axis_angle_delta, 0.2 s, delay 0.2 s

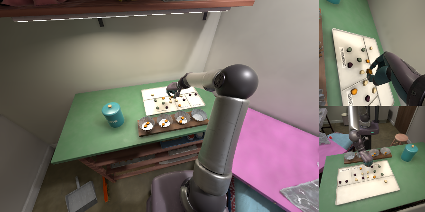R 654 28 95, 17 -12 -98, 59 81 0, 6, tips 15 32 124, 16 62 125, 7 44 68, -10 41 60, -21 40 55. Base. Camera 22 150 692, 67 -3 -74, -5 -100 0

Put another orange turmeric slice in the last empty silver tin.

position: -9.2 -9.4 0.7; rotation: 0.60 0.80 -0.01 7.1; gripper: 0.0; thumb: 0.1 0.5 -0.1; index: 0.1 -0.5 -0.2; middle: 0.0 0.0 -0.1; ring: 0.0 0.0 0.0; little: 0.0 0.1 -0.1
base: 0.0 0.0 0.0
